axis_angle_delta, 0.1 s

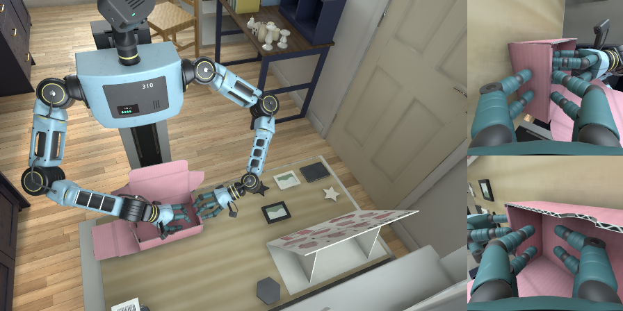R 431 47 63, -1 67 -75, 1 -75 -67, 26, tips 19 -22 131, 19 21 131, -19 21 131, -19 -21 131. L 422 114 76, 2 -92 -39, 0 -39 92, 28, tips 19 17 128, 19 -27 131, -19 -26 131, -19 16 128. Base. Camera 934 -27 1051, -57 29 -77, 36 93 8

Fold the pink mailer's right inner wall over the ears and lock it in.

right position: 0.1 -5.5 5.0; rotation: 0.99 0.06 0.11 2.2; gripper: 3.0; thumb: 0.0 -0.2 0.0; index: 0.0 0.2 0.0; middle: 0.0 0.2 0.0; ring: 0.0 -0.2 0.0
left position: -0.9 0.6 0.9; rotation: 1.00 0.05 0.00 10.0; gripper: 3.9; thumb: 0.0 0.6 0.1; index: 0.0 -0.7 -0.1; middle: 0.0 -0.8 0.0; ring: 0.0 0.4 0.0
base: 0.0 0.0 0.0
